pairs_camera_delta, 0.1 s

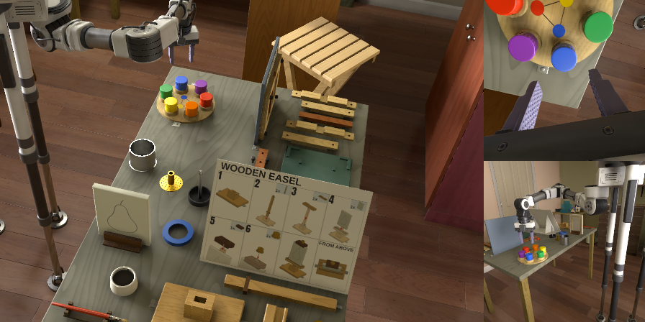R -214 -361 2179, -7 70 71, -96 15 -25, 59. Base. Camera 1452, 8 -70 -71

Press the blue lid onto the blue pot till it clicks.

position x=+0 y=-1 z=-1 rotation rx=+0.0 ry=+0.1 rz=-0.1 | base forward=+0 left=+0 turn_left=+0.0
